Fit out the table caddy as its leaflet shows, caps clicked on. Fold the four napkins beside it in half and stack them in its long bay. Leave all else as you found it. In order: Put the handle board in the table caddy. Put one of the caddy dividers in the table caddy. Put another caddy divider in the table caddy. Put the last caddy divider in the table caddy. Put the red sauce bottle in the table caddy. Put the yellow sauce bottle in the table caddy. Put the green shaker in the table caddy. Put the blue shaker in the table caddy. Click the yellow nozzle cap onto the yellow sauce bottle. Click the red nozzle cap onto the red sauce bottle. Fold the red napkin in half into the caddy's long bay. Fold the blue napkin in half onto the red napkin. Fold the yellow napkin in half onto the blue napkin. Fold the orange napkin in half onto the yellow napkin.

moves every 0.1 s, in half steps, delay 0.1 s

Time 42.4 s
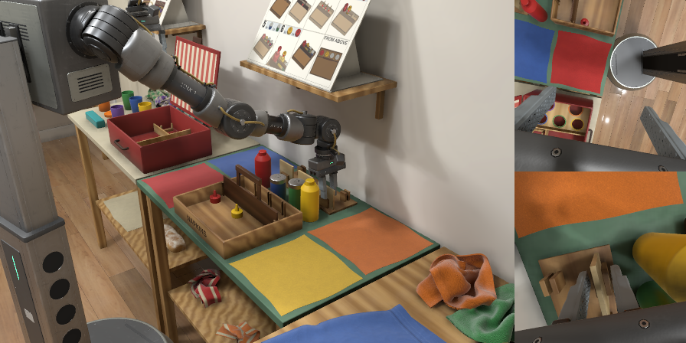C526 R549705608507599489417500445028e479628580 L410605653509598485416500446110e358507697

hold
hold
hold
hold
hold
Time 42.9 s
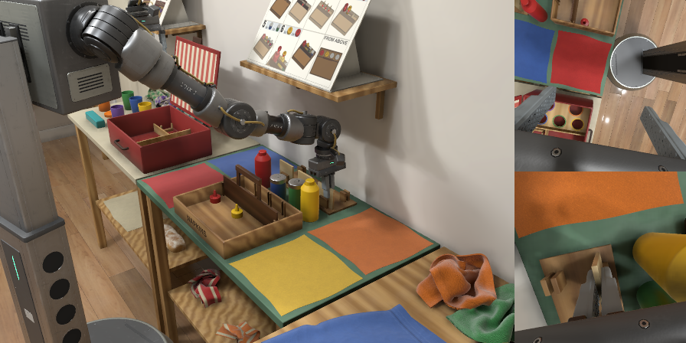C526 R549705608507599489417500445005e479628580 L410605653509598485416500446110e358507697

hold
R498496501
R498492501
R500488500
R500488500
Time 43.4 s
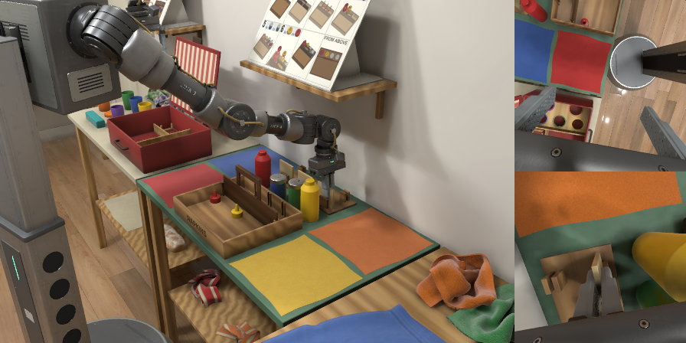C526 R549704608507599489417500445005e478628579 L410605653509598485416500446110e358507697

R500488500
R500488500
R500486500
R500486500
R500486500
